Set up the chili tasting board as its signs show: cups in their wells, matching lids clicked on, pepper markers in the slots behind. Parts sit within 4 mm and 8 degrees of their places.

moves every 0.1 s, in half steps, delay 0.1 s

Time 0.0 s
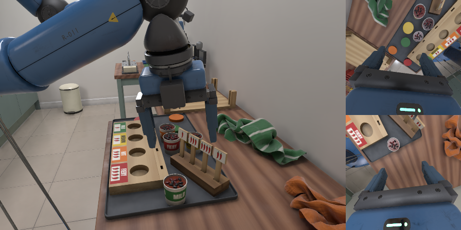C523 R503552340513598512599487494094e420519338 L500540442515599498421511439094e414499438

hold
B503503495
B509512484
B517521472
B521525466
B519523470
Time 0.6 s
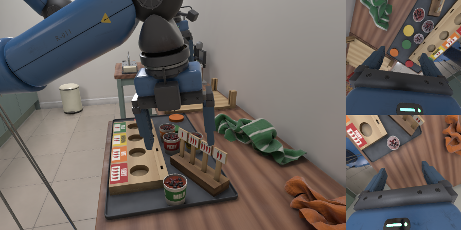C523 R502552338514598512598487488094e419519342 L505539440515599498418511444094e417499441

B512515481
hold
L495494486 B500499499
B499499499
B500501497
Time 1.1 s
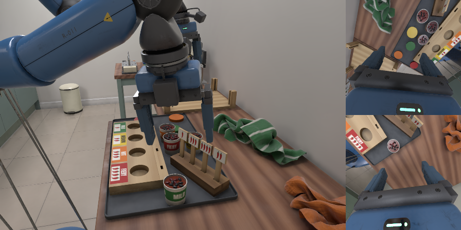C523 R502552340514598510598487484094e419519347 L510540442514599496415510448094e423499447

R500498504 B502503496
B504504496
B504505495
B504506494
B504506492
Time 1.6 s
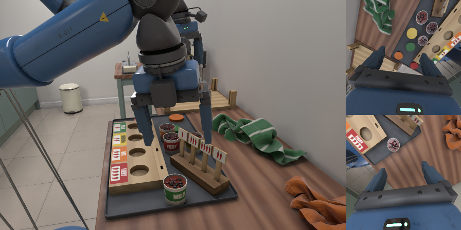C523 R502552340515598510598487482094e418519348 L511540442514599496414510449094e424499447

B505506492
B505506491
B505506491
B506507490
B506508490
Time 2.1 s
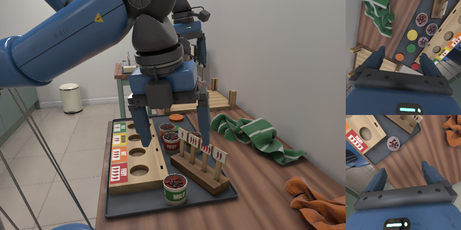C523 R501552339515598510597487479094e418519351 L514540441514599496413511452094e427499450

B506508490
B506508490
B507508489
B507508488
B507508488
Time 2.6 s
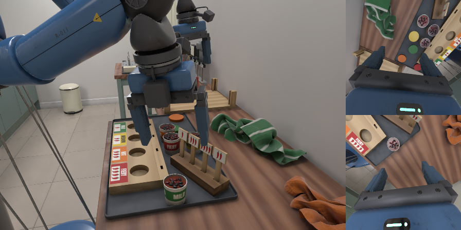C523 R500552339515598509596487475094e418519354 L517540440514599495411511456094e431499453

B506508489
B506508489
B506508489
B507508490
B506508490
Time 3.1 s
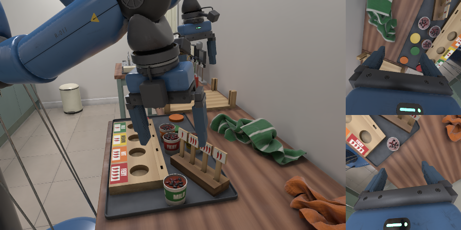C523 R500552339516598509595487471094e418519357 L521540439514599494409510460094e435499455

B506507490
B505507491
B505507492
B504506492
B504505493
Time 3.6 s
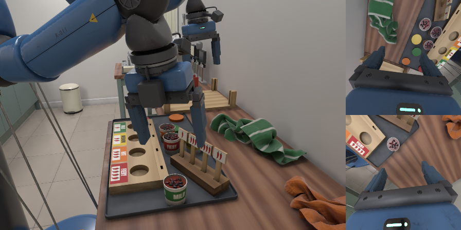C523 R499552339516598508594487468094e418519360 L524540439514599494408510463094e439499458

B504504494
B504504494
B503504495
B502503496
hold
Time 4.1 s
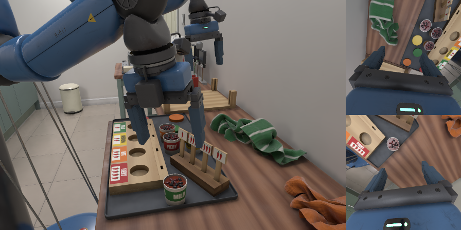C523 R499552339516598508593487465094e418519362 L526540438514599494407511465094e441499459

B501501498
hold
hold
hold
hold
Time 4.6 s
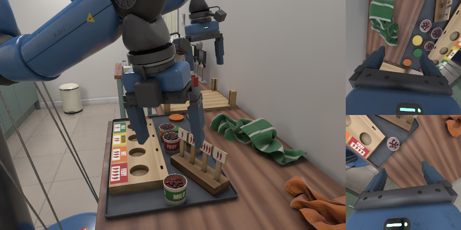C523 R498552339516598508593487465094e418519363 L526540438514599494407511466094e442499459

hold
hold
hold
hold
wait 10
L492510497496496498474
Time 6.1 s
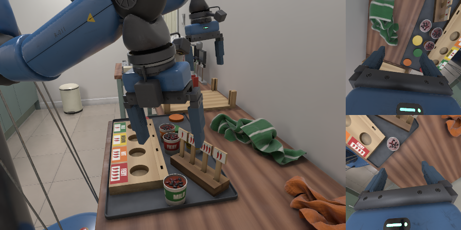C523 R498552339516598508593487465094e418519363 L526540438514599494407511466094e442499459

L479524492490492497500
L466542488483488496500
L458554483477484495500
L452562481473480493500
L449566480473480491500
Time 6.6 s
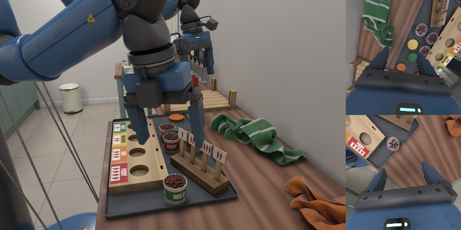C523 R498552339516598508593487465094e418519363 L521547436517598485410509458075e433506462

L449566480473480491500
L449566480473480489500
L449566480474480487500
L452564481476480487500
L454560483476482487500
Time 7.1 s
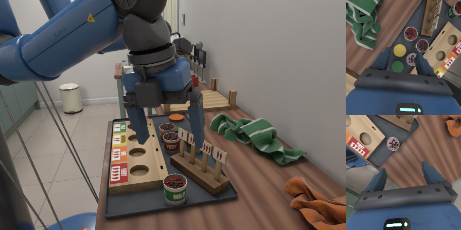C523 R498552339516598508593487465094e418519363 L507565430530589466420504440068e409517467

L458554485478484486500
L468540487485488490500
L481526492491494493500
L492512497496498496500
hold
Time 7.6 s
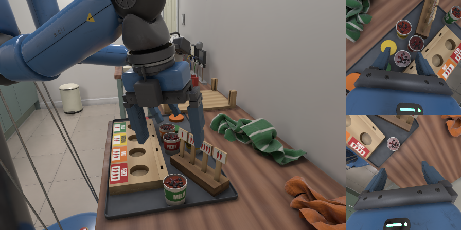C523 R498552339516598508593487465094e418519363 L496580426545577456430500428068e393520471

hold
L500510500
L500522500
L500530498
L500532500500498500497
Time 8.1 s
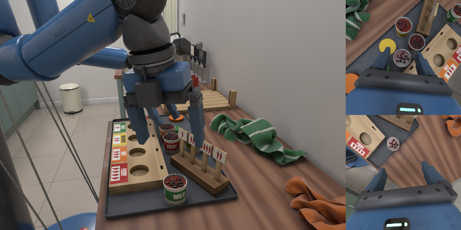C523 R498552339516598508593487465094e418519363 L496582425546577455430500428068e393520471

L500528500
L498524500
L498514500500500500496
L500504500500500500497
hold
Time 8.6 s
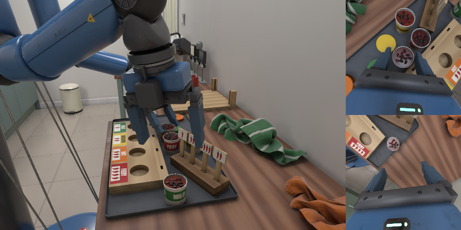C523 R498552339516598508593487465094e418519363 L496589425546577455431500428064e395520470

L498498500500500500497
hold
L500500500500500500497
hold
L500500500500500500497
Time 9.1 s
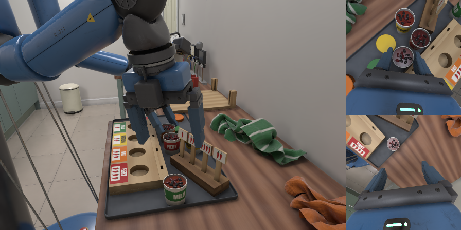C523 R498552339516598508593487465094e418519363 L496589425546577455431500428056e395520470

hold
L500500500500500500497
hold
hold
hold
L500484500
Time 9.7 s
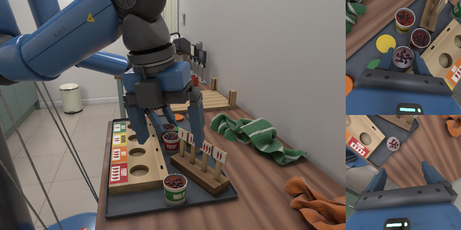C523 R498552339516598508593487465094e418519363 L496589425546577455431499428052e395520470

L496466500
L484450498500502498500
L467444490500506500500
L450464467500508500500
L439490442500512500500
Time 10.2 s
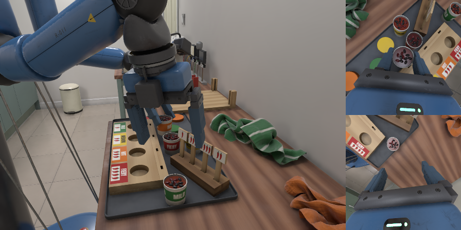C523 R499552339516598508593488465094e418519363 L493581425546576455430500428052e389520471

L441502426500514500500
L451502419500514500500
L459506420500512500500
L466506429498512500500
L476506450498508500500
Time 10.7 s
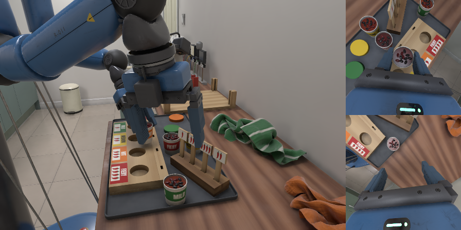C523 R498552339516598508593487465094e418519363 L479579407541577451423500437052e385520473

L485508470500504500500
L492506487
L498500496498502500500
hold
hold
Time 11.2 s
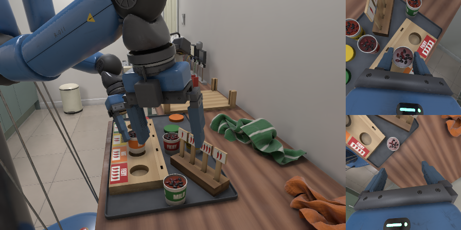C523 R498552339516598508593487465094e418519363 L474581397538577448419500441052e386520472

L500506500
L498512498
L498516498
L498518500
L500520500
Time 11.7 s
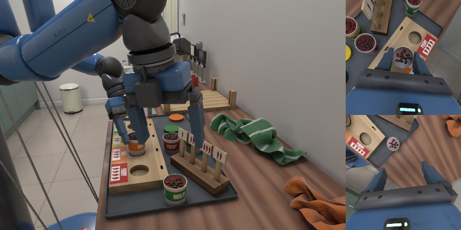C523 R498552339516598508593487465094e418519363 L474583397538577448419500441052e387520471

L500518500
L500510500
hold
hold
L500500500500500500515
hold
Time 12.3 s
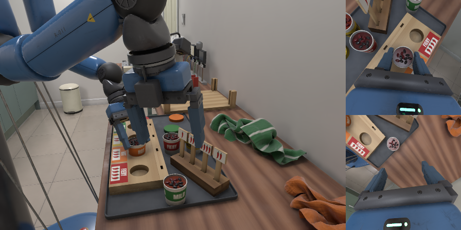C523 R498552339516598508593487465094e418519363 L474587397538576448419500441052e388520471

hold
hold
L498498500
L498486500
L502470502
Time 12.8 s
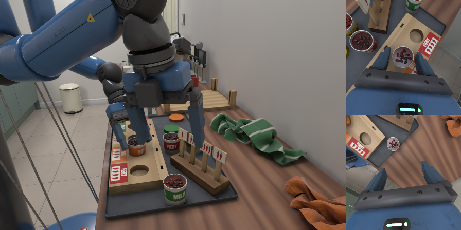C523 R498552339516598508593487465094e418519363 L474587397538576448419500441067e388520471

L521458508500494498500
L542456517500488498500
L568474529498480498500
L582496535498476498500
L580506535498476498500
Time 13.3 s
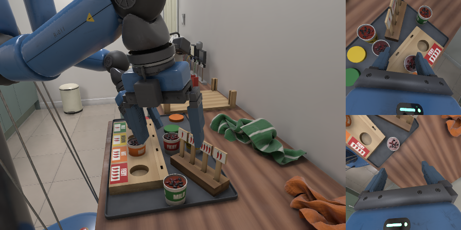C523 R498552339516598508593487465094e418519363 L482578401543576451425500434067e389520470

L572508530498480498500
L553506522500486498500
L532502515500490498500
L513502509
L502500504500498500500
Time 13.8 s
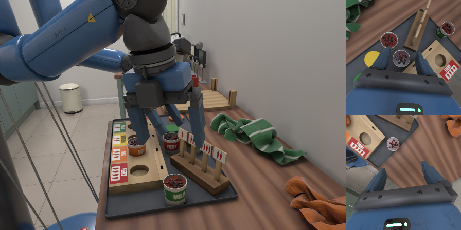C523 R498552339516598508593487465094e418519363 L500580408552574457437500423067e398519466

hold
hold
L500512498
L500524498
L500530498
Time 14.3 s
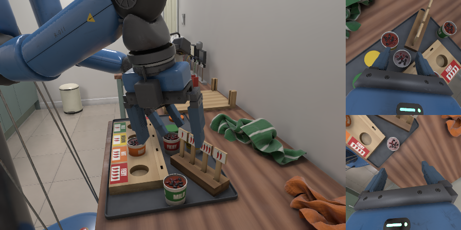C523 R498552339516598508593487465094e418519363 L500581408552574458437499422067e399519466

L498530500500500500497
L498528500
L500524500
L500514500
L498504500502500500497
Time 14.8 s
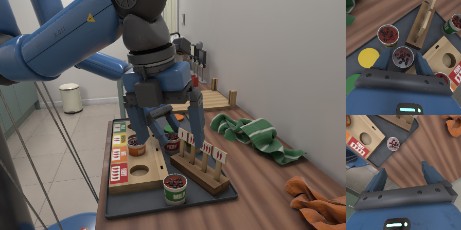C523 R498552339516598508593487465094e418519363 L500589408552574458437499422064e401519465

hold
L500500500500500500497
L500500500
L500498500500500500497
hold
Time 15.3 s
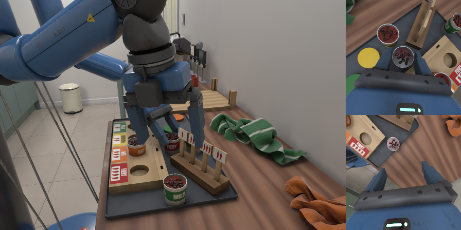C523 R498552339516598508593487465094e418519363 L500590408552574458437500422055e401518465

L500500500500500500497
hold
L500500500500500500497
hold
hold
L500500500500500500496
L500500500500500500508
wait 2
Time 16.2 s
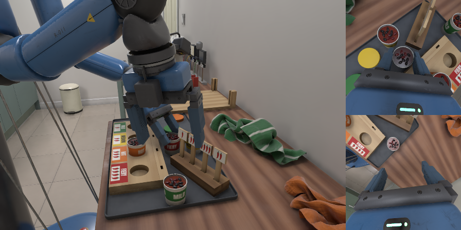C523 R498552339516598508593487465094e418519363 L500589408552574458437500422052e401518465

hold
hold
hold
L498482500
L496462496500502500500
L488442479500508500500
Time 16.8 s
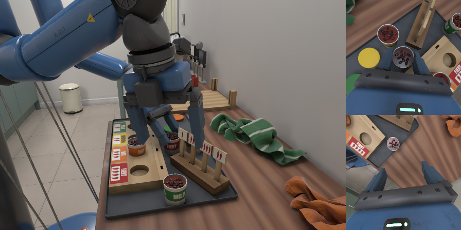C523 R498552339516598508593487465094e418519363 L499589408552574458437500422052e400519465

L475430459500514500500
L458442434500524500500
L448460417498532500500
L443478408498534500500
L443494408500534500500
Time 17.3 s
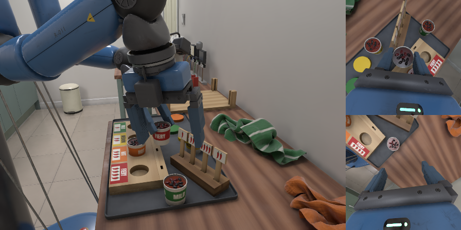C523 R498552339516598508593487465094e418519363 L491574395544575450425500434052e397519465

L446516417500532500500
L454532433498526500500
L471536459498516500500
L488534483
L498520496
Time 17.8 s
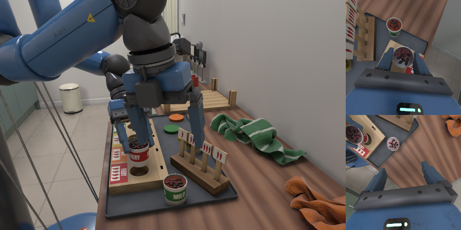C523 R498552339516598508593487465094e418519363 L478578375530574440411500455052e400518460

hold
hold
hold
L500504500
L500512500
L500516500
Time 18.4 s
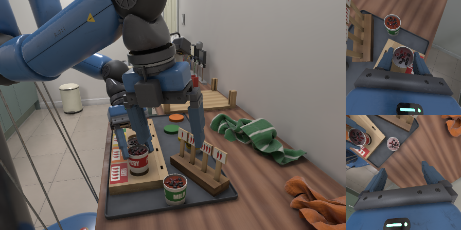C523 R498552339516598508593487465094e418519363 L478581374530574440410500456052e401518459

L500518502
L498520502
L500518500
L500512500
hold
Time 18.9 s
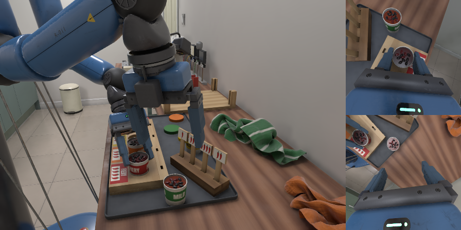C523 R498552339516598508593487465094e418519363 L478587375530574440410500456052e402517458

L498500500
hold
L500500500500502500515
L500500500
L500500500500500500500
hold
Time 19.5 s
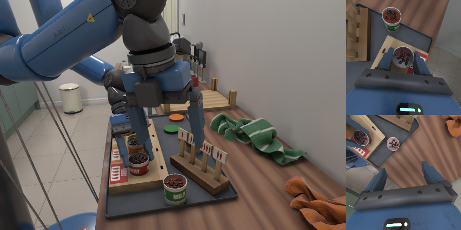C523 R498552339516598508593487465094e418519363 L478587374529574440410500456052e403517458

hold
hold
L500496500
L500482500
L500468504
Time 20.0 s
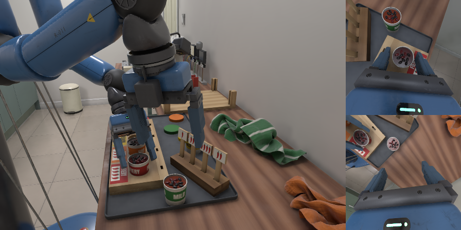C523 R498552339516598508593487465094e418519363 L478587374529574440410500456067e402517458

L507454523500494500500
L516446549500490500500
L522454574502486500500
L530468587502482502500
L542478588502480502500
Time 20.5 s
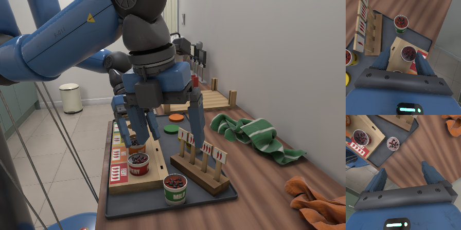C523 R498552339516598508593487465094e418519363 L481575384533575442413500450067e397519464

L556482582502480502500
L572484566502480502500
L588484548502482500500
L597492535502484500500
L595502525502484500500
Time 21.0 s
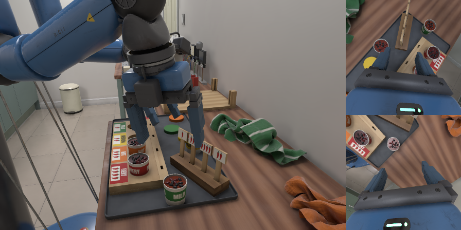C523 R498552339516598508593487465094e418519363 L498570404542576450424500435067e400519466

L578524517502488500500
L556546512500492500500
L531546507500494500500
L510534503
L500518500
